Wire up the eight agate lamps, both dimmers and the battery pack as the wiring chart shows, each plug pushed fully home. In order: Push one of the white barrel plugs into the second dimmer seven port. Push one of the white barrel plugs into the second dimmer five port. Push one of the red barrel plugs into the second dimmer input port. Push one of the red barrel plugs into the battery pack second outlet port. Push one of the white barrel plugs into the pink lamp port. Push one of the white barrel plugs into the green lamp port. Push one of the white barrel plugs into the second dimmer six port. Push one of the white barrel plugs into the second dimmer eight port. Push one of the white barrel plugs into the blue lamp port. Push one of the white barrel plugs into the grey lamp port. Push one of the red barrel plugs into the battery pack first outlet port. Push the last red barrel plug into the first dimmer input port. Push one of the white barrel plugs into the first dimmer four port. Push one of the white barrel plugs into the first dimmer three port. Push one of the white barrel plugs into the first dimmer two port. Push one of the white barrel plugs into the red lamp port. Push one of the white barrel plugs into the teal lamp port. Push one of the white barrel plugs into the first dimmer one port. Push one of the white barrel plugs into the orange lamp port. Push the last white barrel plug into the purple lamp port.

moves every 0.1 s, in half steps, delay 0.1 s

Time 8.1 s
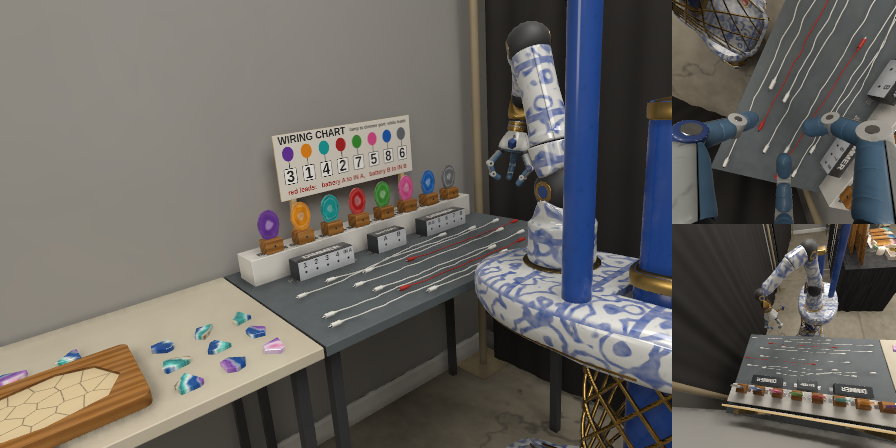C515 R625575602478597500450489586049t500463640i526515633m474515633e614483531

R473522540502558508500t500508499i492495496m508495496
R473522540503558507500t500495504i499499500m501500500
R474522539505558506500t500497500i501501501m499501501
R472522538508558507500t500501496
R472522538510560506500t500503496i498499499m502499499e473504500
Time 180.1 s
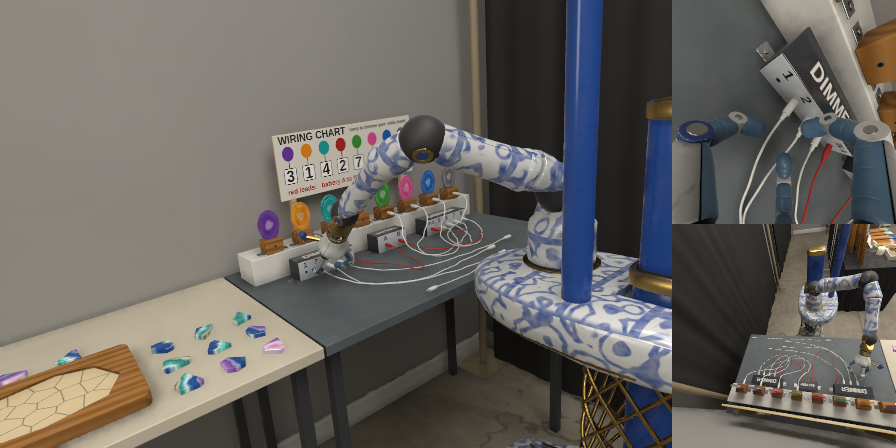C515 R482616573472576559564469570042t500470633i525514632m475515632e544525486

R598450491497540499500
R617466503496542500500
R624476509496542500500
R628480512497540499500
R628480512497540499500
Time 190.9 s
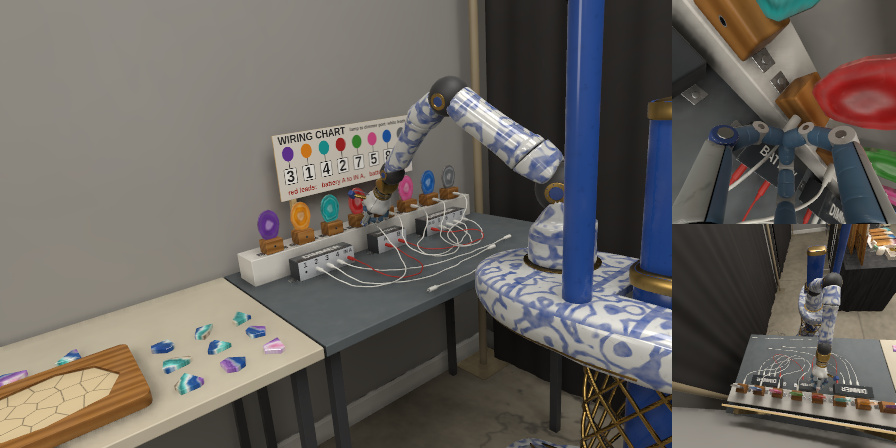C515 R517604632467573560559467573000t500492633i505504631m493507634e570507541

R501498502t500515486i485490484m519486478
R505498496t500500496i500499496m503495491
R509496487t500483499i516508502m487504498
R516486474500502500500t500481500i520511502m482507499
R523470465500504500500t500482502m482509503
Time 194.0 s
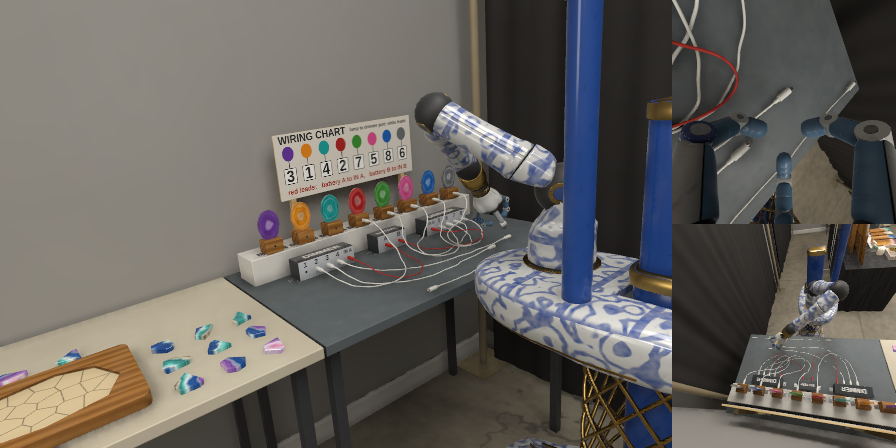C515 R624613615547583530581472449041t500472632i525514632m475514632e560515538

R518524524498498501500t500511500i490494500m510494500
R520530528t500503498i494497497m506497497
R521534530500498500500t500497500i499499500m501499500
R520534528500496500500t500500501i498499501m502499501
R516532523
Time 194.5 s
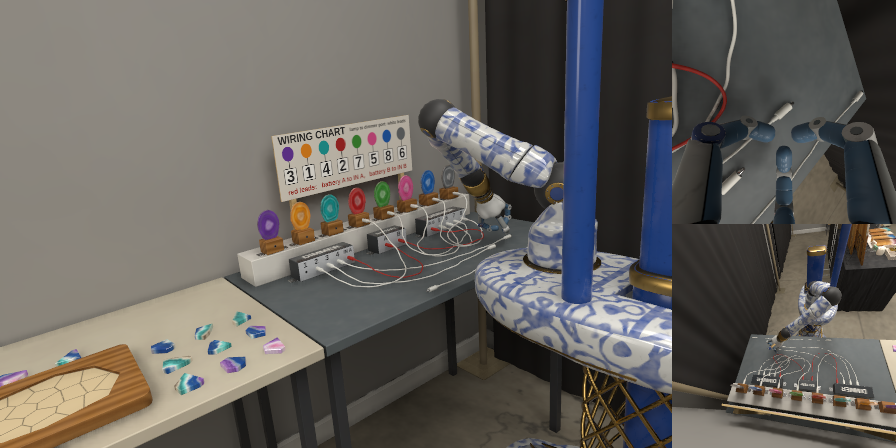C515 R629621622547583530582472450021t500480632i515509632m484509632e564520547

R512530516t500501500i499499500m501499500
R509530509t500508495i489494492m511494492
R504526505t500502500i499500500m501500500
R504520503t500503499i496498498m504498498
R501512502t500498503i505503504m495503504
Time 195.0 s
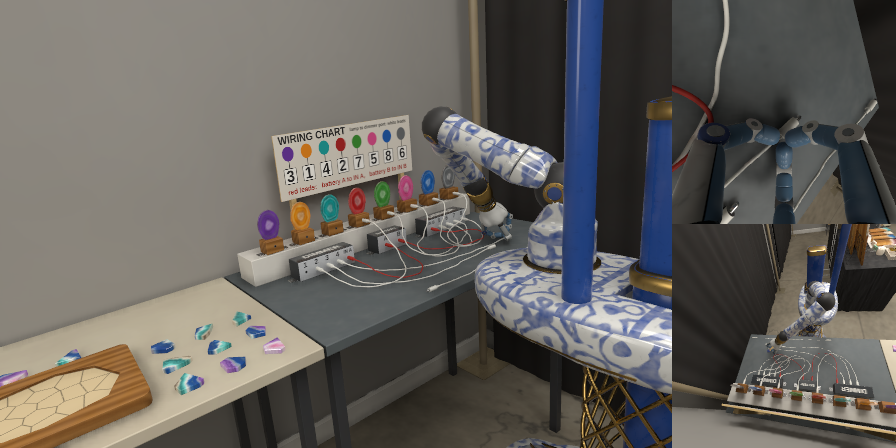C515 R631629625547583530582472451009t500486631i510506630m490506630e567524554

Ri504502502
hold
R500502500t500498501
Rm499500500
Rt500502500i498499500m502498500
R500506500t500505500i496498500m504497500
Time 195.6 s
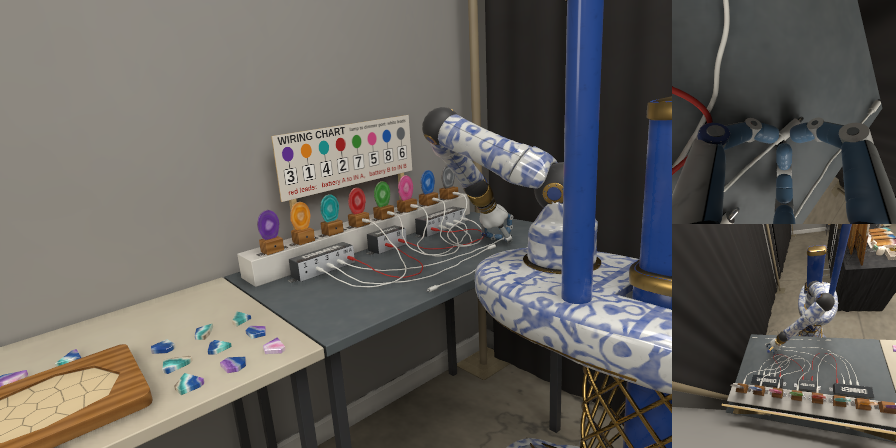C515 R631630626546583531583472451015t500485632i514508632m487508632e568525555

R500510500
R502512499t500504500i496497500m504497500
R502512499t500504501i500499500m504497500
Rt500502498i495497497m504497497
hold
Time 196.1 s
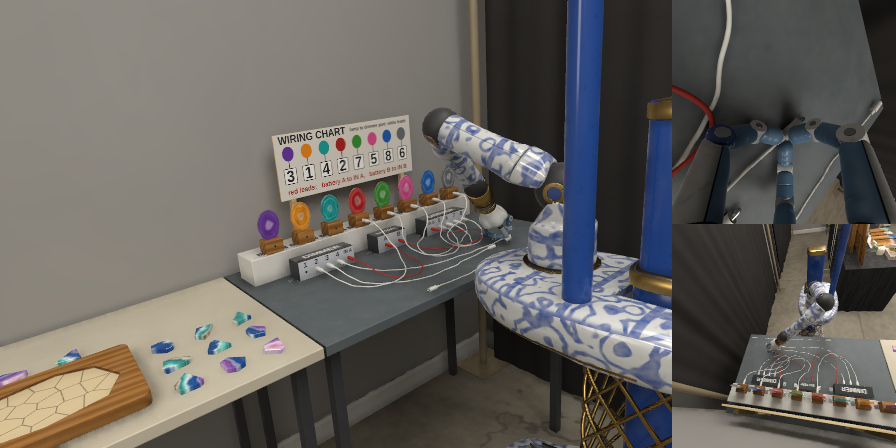C515 R631630626546583531583473451007t500490633i512507633m491507633e567525555

Rt500503498i493496497m505495496
hold
R503504501
R503498501
R502490499
R500480500t500504497i497498499
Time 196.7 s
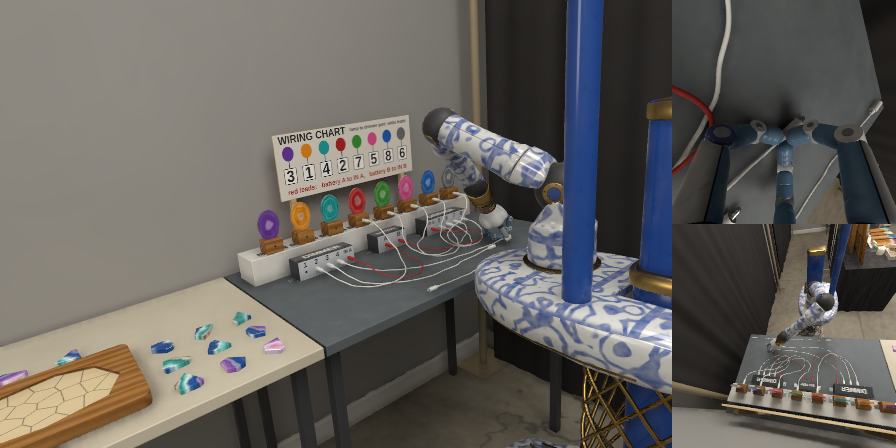C515 R631630626546583531583472451005t500490633i509505631m491506633e567525555

R496470497t500505497i497498499m506496496
R494468496t500505496i497498498m506495495
R496478495t500506496i497498498m507494494
Ri496498498m508494494
R500498500
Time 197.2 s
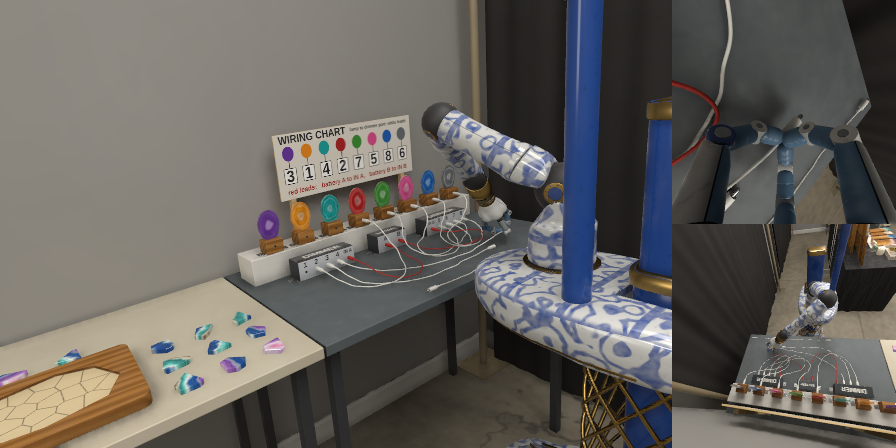C515 R630624625546583531583472451001t500491633i506503630m492506633e567522552

Rt500507495i495497496m509493492
hold
Rt500509494i494496495m511492491
R497490499500498500500
R490474498500494500500i492496495m512491490
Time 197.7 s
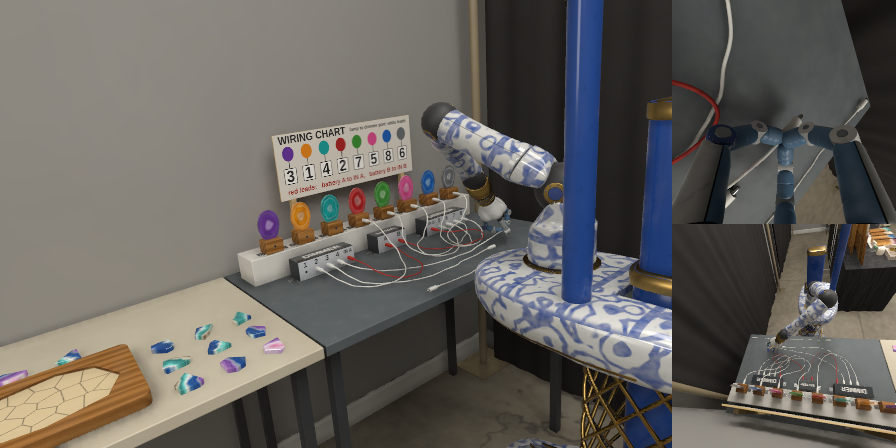C515 R630623625546583531582472451001t500491633i506503630m492506633e566522551

R480454494502488499500t500510493i492495494m513491489
R465436492502484499500i491495493m513490488
R443430488502476499500t500511492i490494492m514490487
R416436483502468499500t500512492m515489487
R397444479502464499500t500512491i489494491m515489486
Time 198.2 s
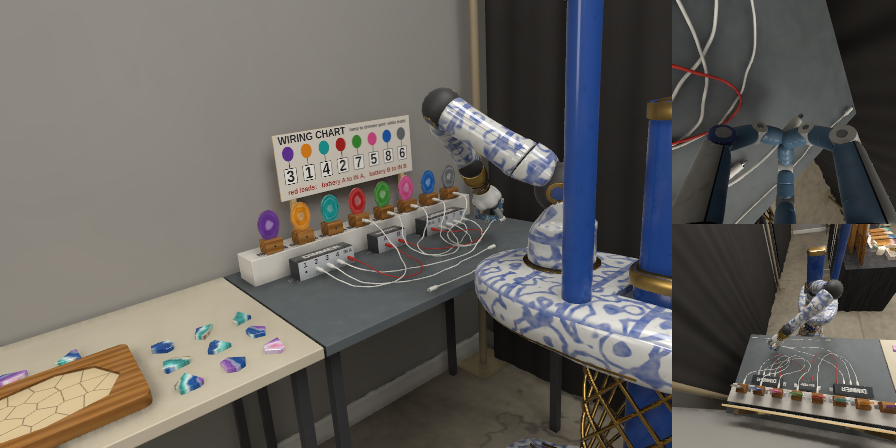C515 R623611623542582538588472461001t500491633i505503630m492507633e566511541

R387454477502464499500t500513490i488493490m516488485
R384460476502464499500m517488484
R385462478502464499500t500514490i487492489
R385464478503464501500t500514489i487492488m518487483
R384468476503464501500t500515489i486492488m519487482
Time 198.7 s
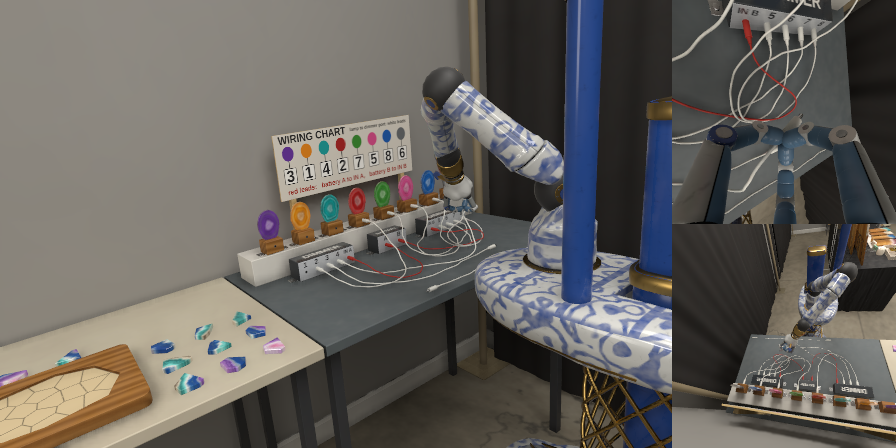C515 R593598618528581551596472492001t500491633i505503630m493507634e563501519

R382472477502464499500t500515488i485491487m519486481
R380476478502462499500t500516487i485491486m520486480
R380482478503462501500i484490485m521485479
R380486478503464501500
R380490476503464501500t500517485i483490483m522485477
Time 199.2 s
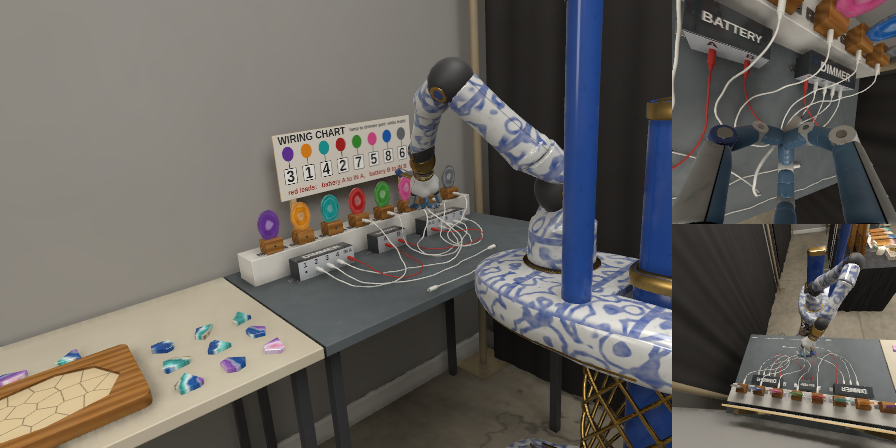C515 R561591612509580560593471523000t500492633i505503630m493507634e563498506

R378496477503462501500t500517486i483490484
R380502476503462501500t500518485i482489482m523484476
R380506476503464501500t500519484i481489481m523484474
R379508479503464501500m524483474
R379508479503462501500t500520483i480488480m524483473
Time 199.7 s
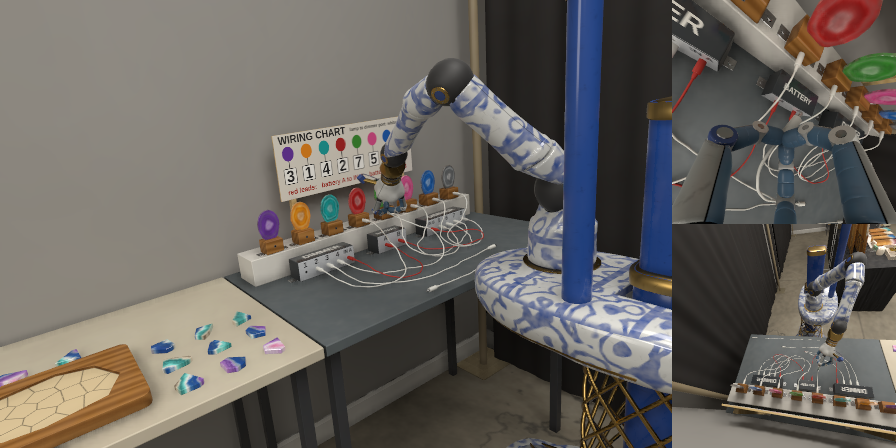C515 R528590605490578562580470551000t500492633i505503630m493507634e562499502

R388518490503462501500
R404536509501464502500
R429548528501470502500
R458550538501478502500
R479540535501486502500
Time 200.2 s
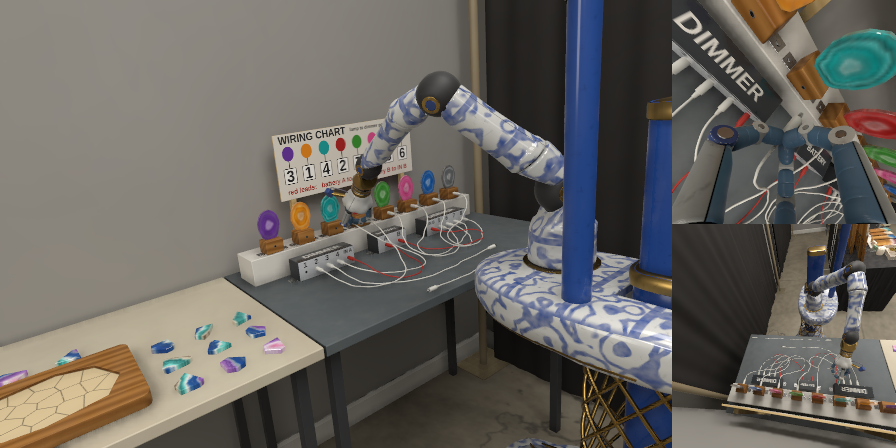C515 R501597605472577557561468573000t500492633i505504631m493507634e557505512

R493528526
R499518516499496503500
Rt500519485i481489482m523484475
Rt500515488i485491487m519486481
R501500502
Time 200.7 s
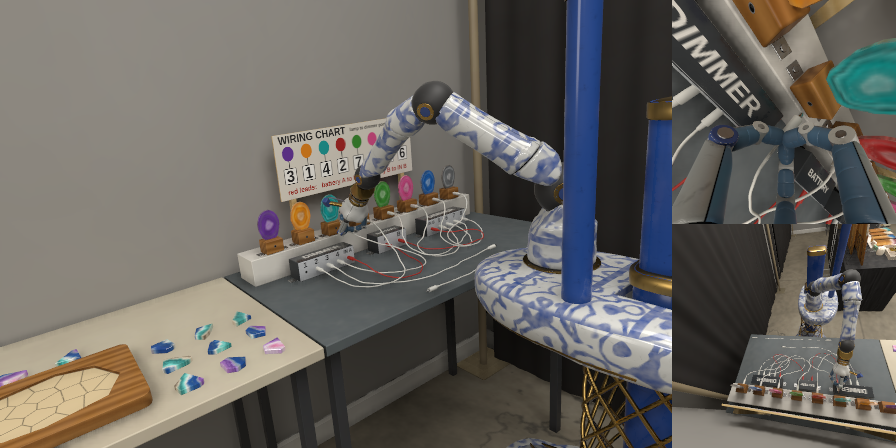C515 R497604610467577555556469577000t500492634i505504631m493507634e557509522

R501500502
hold
hold
hold
R496500506
R493500512
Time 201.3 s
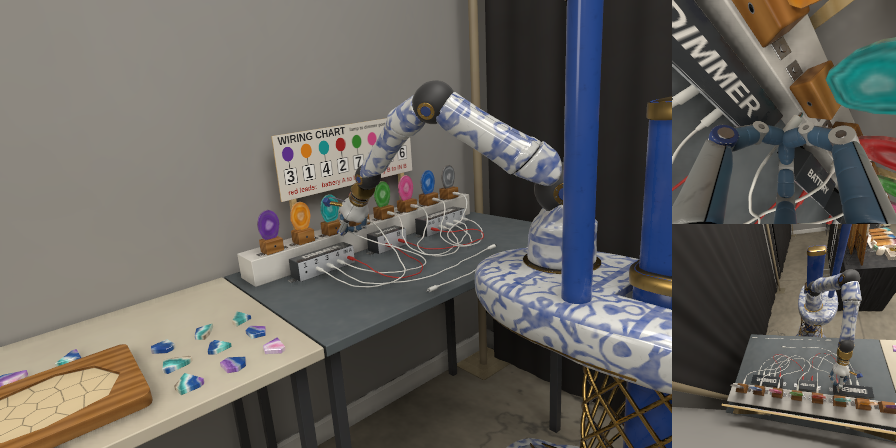C515 R497604610467577555556469577000t500492634i505504631m493507635e557508522

R490500516
R489498514
R492500511
R493500512
R494500512
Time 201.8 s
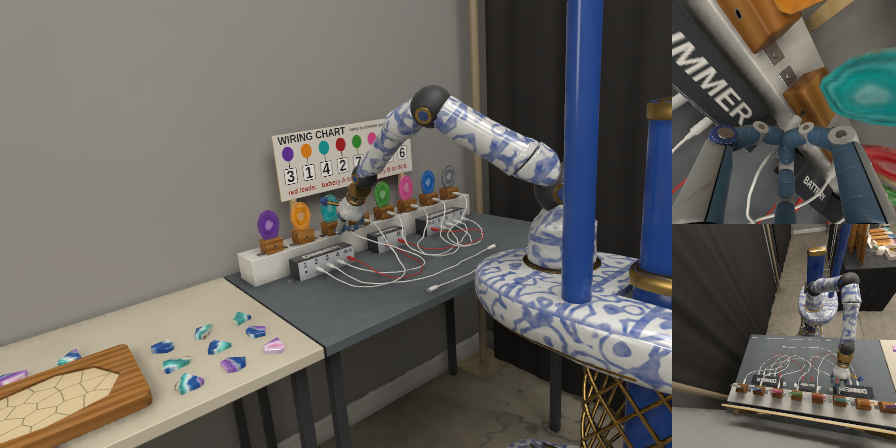C515 R495604614467577555556469577000t500492634i505504631m493507635e556511524

R493498512t500516487i484490485m520485479
R491500513t500518485i482489483m522484476
R492500515t500519483i481488480m524483473
R492500515t500520482i480487479m525483472
R492500515
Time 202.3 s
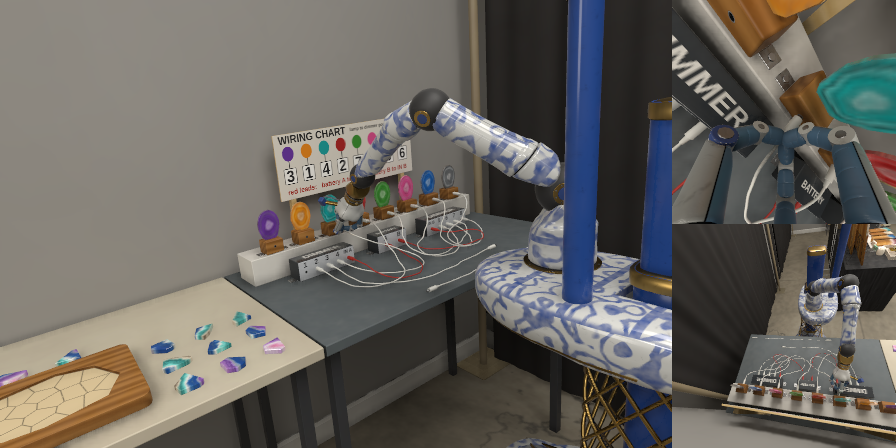C515 R494604615467577555556469577000t500492634i505504631m493507634e555513526

hold
hold
R497500508t500520483i480488480
R500500504t500511489i488492488m516488482
R504498498t500494496i506502498m498498493
R508496489t500482499i519510502m484506498
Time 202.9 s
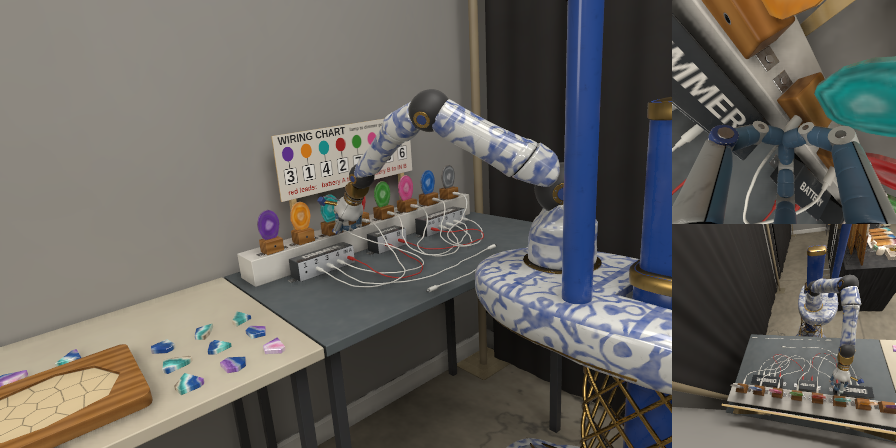C515 R493604616467577555556469577000t500492634i505503631m493507634e555513526

R518484473500498500500t500480501i520512503m481509500
R526470463502492499500i515509503
R542462449499478498500t500494500m493504501
R555466435498464496500t500499500
R571478430497454495500
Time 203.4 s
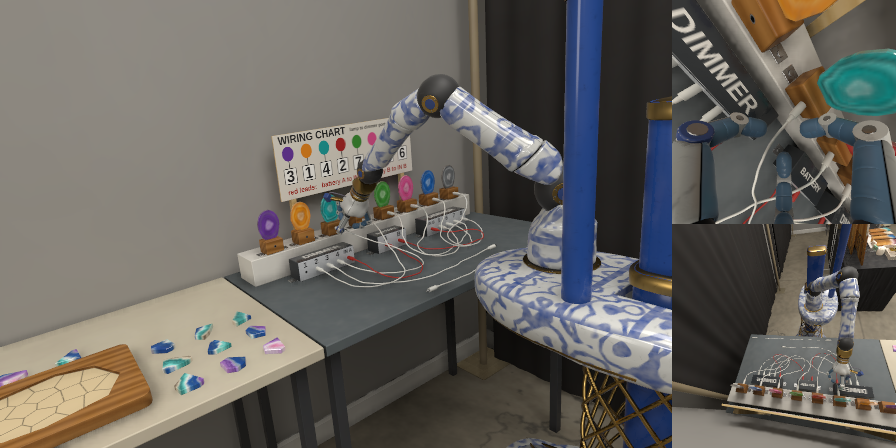C515 R499599608463576553550468581041t500471633i524514632m475515633e563503524

R575496430497450495500
R576504432496450497500
R577508434496450497500
R577510434496450497500
R581512432496448497500
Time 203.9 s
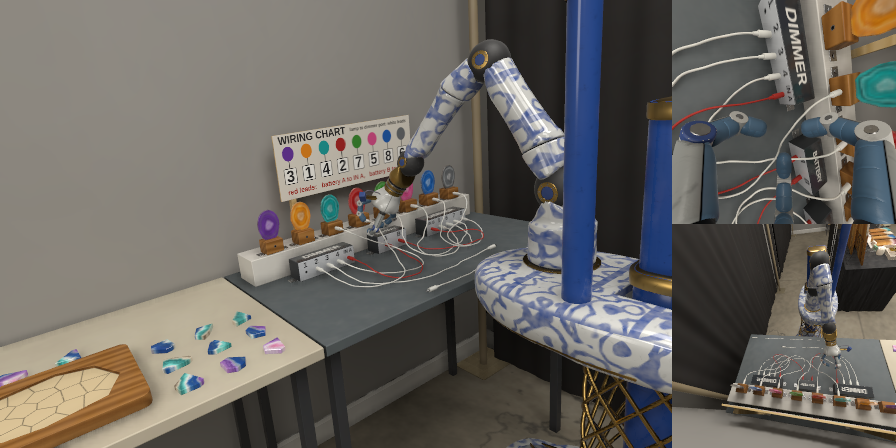C515 R518597590448578534512467594042t500471633i525514632m475515633e596489537

R584512430496448497500
R590512425496444497500
R595514421496440497500
R599514421496438497500e655556532
R599514419496438497500e647564520
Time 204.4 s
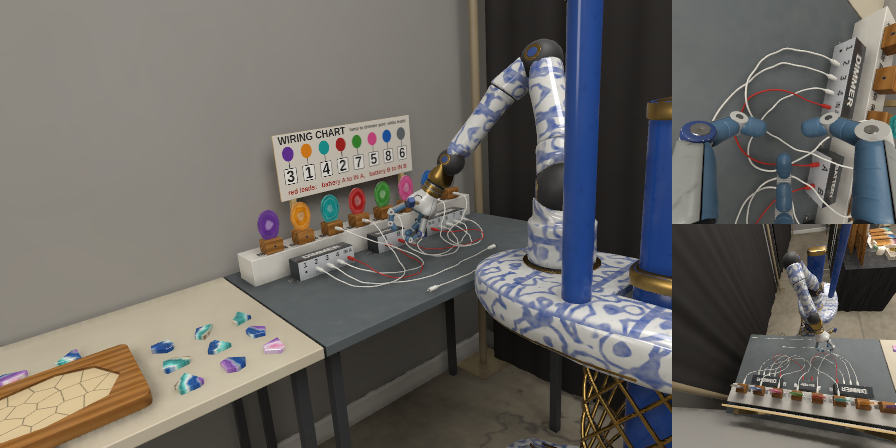C515 R541601570442581507466468588042t500471633i525514632m475515633e632493547

R594518423496438497500e623566511
R585524428496438495500e596566509
R557534444496448495500
R524544466496462497500
R501540484498476496500
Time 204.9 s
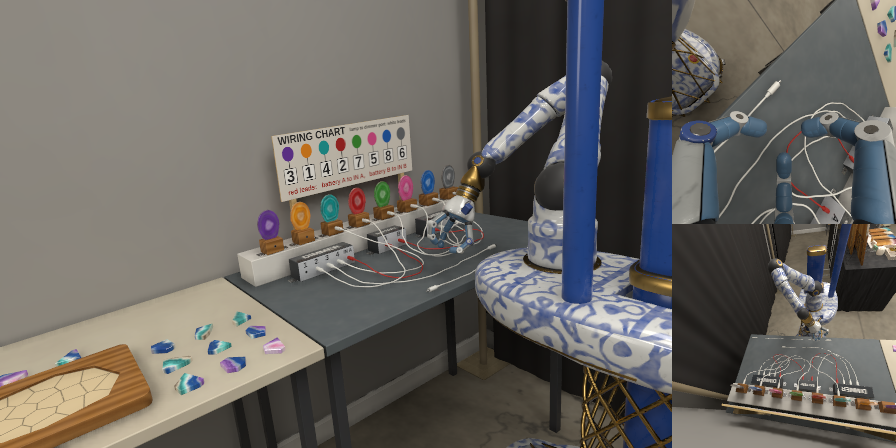C515 R564607551449583477425470560042t500471633i525514632m475515633e660508550

R496524495499488498500
R497508499
hold
hold
R493508495t500505500i497498500m503498500
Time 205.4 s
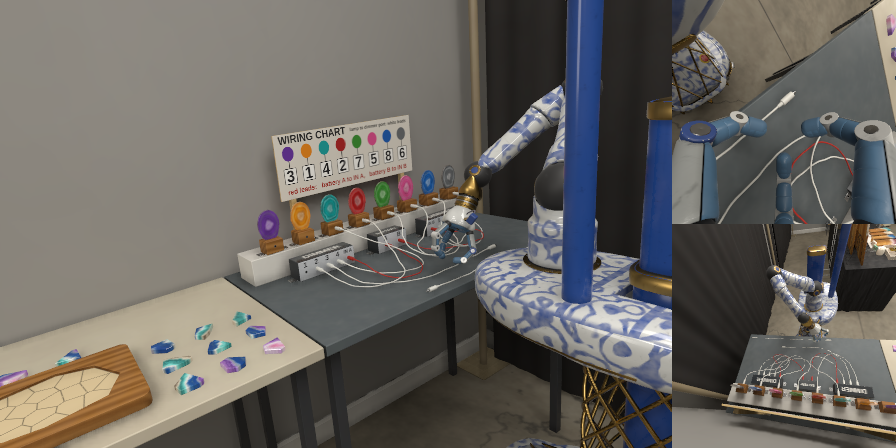C515 R564613549452583470419471551042t500471633i525514632m475515633e657512556

R485516487499498498500t500511500i492495500m508495500
R479524479499496498500t500512500i490494500m510494500
R477528476500496500500t500501498i497499498m503498498
R476532474500496500500t500506495i490495493m510494493
R477534476499496498500t500501500i497498500m503498500
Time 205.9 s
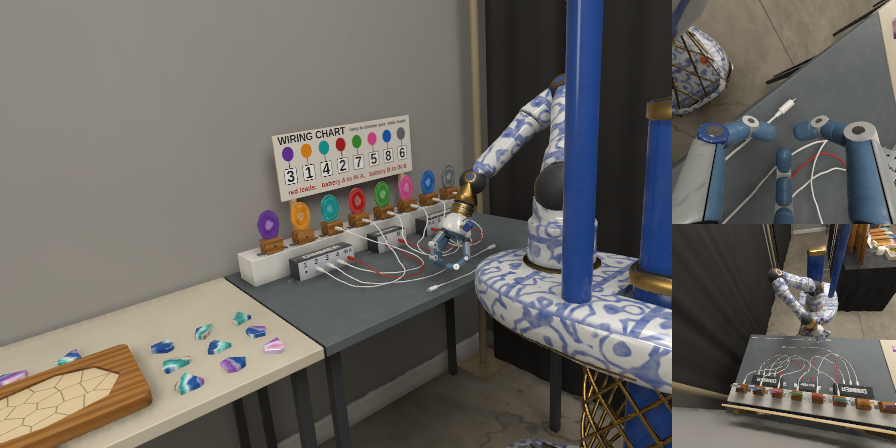C515 R560618545453583469418472549023t500482633i517510632m483510632e650513561

R480534481i499499503
R487530486502498499500t500499501i500500501m500500501
R491526491t500508495i489494492m511494492
R496524495t500501499i497499499m502499499
R497518499t500505498i493496497m507496497
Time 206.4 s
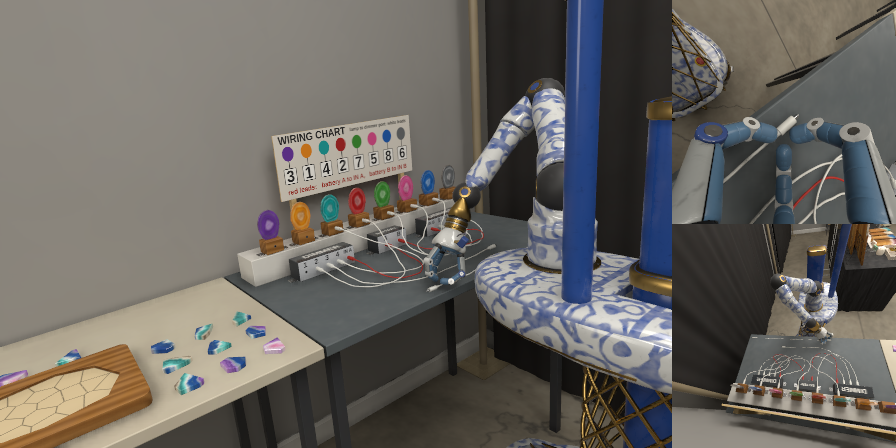C515 R555627540455583468416473547011t500485630i511507629m489506629e638515567

R500512500t500497503i506503505m494504505
R499506498t500497503
hold
Rm495502504
hold
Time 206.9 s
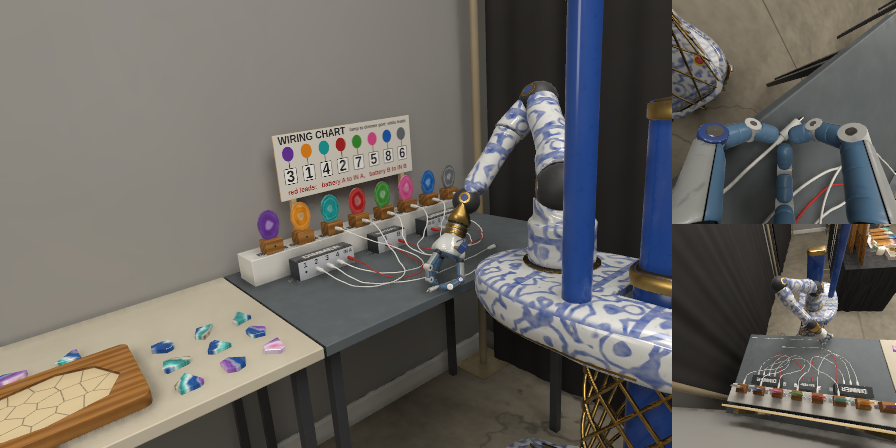C515 R554630540455583468416473547013t500485632i513507632m488507631e635516568

Rt500503500i498499500m500499501
R499506503t500505500i496498500m503498501
R499510503t500505500
R498512501t500504500i496498500m503497500
R498514501t500504500i500500501m503496500
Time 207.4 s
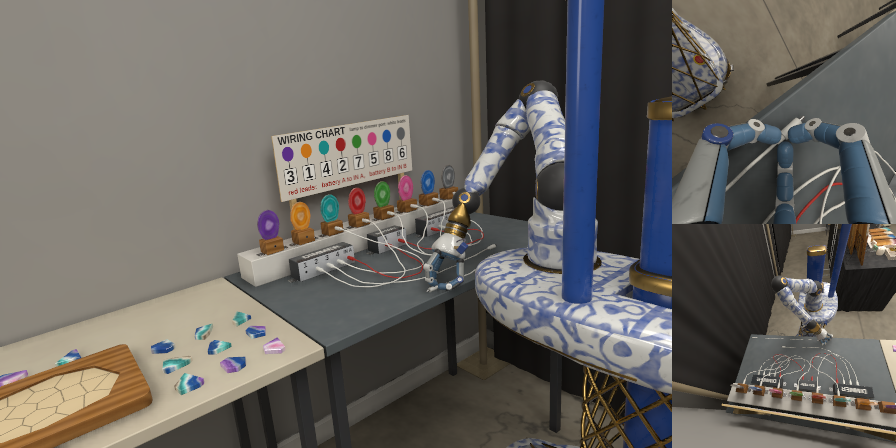C515 R555630540455583468416472547009t500489632i512507632m490507632e635516568

Rt500499500m503496500
Rt500503498i495497497m503496497
hold
Rm503496497
R496506500
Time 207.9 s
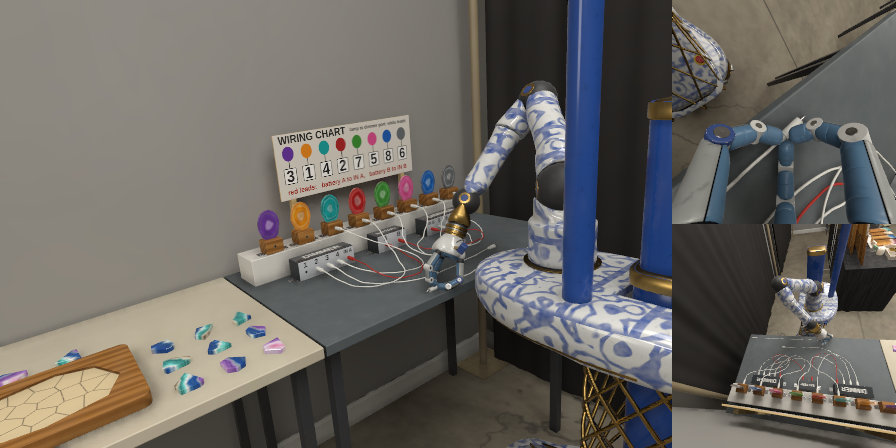C515 R555630540455584469416473547007t500490632i513507631m493507632e635516568

R496498500
R498488501
R500480500t500504498i496498499
R505470502t500504497i497498499m505495496
R506468504t500505497i496498499m506494495
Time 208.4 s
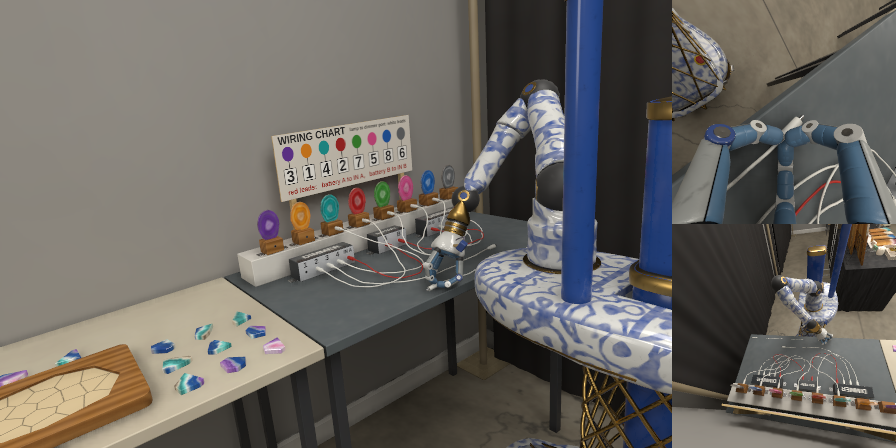C515 R554628540455584468416473547004t500490632i508505630m492507632e637515567

R504478503t500506496i496498498m507494494
R501492502498500501500i496498498
Rt500507496i496498497m508493493
Ri495497497m509492493
Rt500508495i495497496m510492492
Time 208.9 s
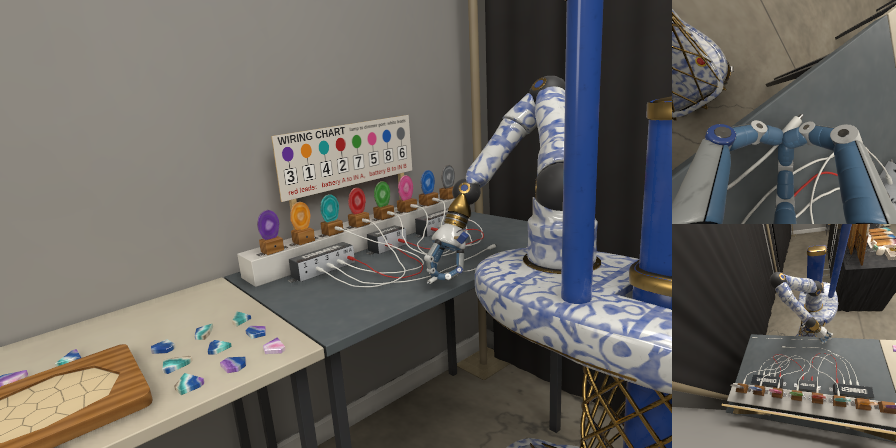C515 R555623541455583468416473547001t500491632i506503629m493507633e641513565

Ri494496496m511491491
R496490502500504500500t500509494i493496495m512491490
R488472503500510500500
R475450508501520502500t500511493i492495494m513490489
R461434512501528502500i491495493m514489488
